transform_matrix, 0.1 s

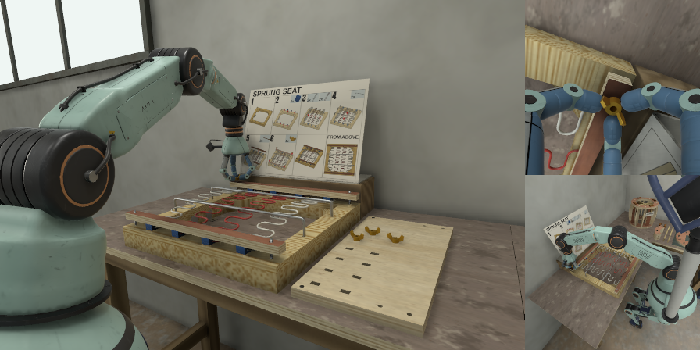R 615 212 70, 2 2 -100, 98 -17 2, 19, tips 0 -18 131, 16 8 132, -14 8 131. Base. Camera -234 -480 283, 81 56 -18, 56 -83 -4
matrix: 0.172 0.985 0.023 0.615 0.985 -0.173 0.018 0.212 0.021 0.020 -1.000 0.070; gripper: 0.019; thumb: 0.000 -0.018 0.131; index: 0.016 0.008 0.132; middle: -0.014 0.008 0.131
base: 0.000 0.000 0.000

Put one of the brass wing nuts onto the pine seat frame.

matrix: 0.173 0.985 0.024 0.614 0.985 -0.173 0.018 0.206 0.022 0.020 -1.000 0.090
